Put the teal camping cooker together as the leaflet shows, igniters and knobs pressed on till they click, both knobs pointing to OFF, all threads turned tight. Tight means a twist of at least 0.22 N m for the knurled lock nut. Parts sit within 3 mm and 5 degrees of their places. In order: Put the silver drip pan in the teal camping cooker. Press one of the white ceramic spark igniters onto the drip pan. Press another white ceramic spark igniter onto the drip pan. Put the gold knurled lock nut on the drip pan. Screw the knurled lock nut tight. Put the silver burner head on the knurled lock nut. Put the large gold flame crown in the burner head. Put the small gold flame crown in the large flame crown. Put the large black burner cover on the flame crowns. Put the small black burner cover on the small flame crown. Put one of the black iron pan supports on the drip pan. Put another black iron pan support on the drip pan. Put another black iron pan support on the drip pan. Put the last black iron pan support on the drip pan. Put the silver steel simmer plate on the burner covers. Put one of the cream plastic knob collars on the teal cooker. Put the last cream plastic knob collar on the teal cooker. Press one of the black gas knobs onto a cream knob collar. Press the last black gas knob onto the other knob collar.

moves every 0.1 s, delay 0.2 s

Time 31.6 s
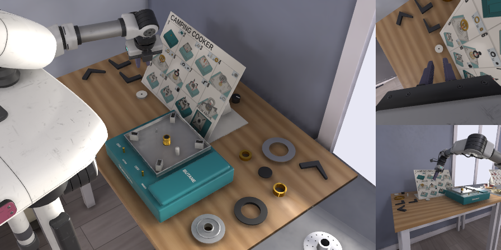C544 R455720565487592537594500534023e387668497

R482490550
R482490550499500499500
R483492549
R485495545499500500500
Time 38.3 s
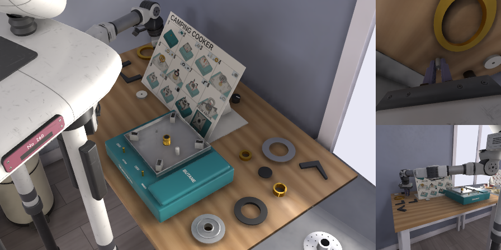C544 R471765630521598502492500600012e411702553

hold
R500490500
R500480500
R500471500
R500467500
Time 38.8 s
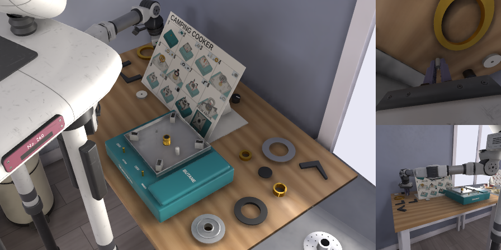C544 R471761630521598502492500600011e411700553

R500460500500499500500
R500455500
R500451500
R500451500
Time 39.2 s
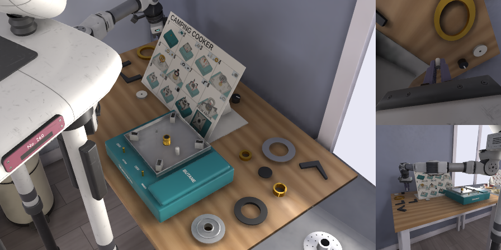C544 R471748630521598502491500600011e410695553

R500453500
R500456500
R500465501
R500475500
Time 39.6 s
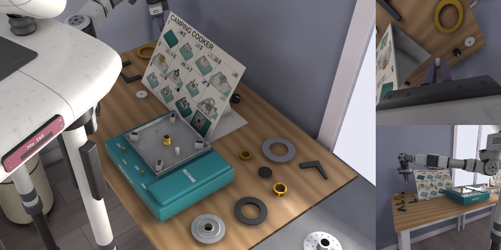C544 R471726630521598502491500600011e412682553

R500487500
hold
hold
hold
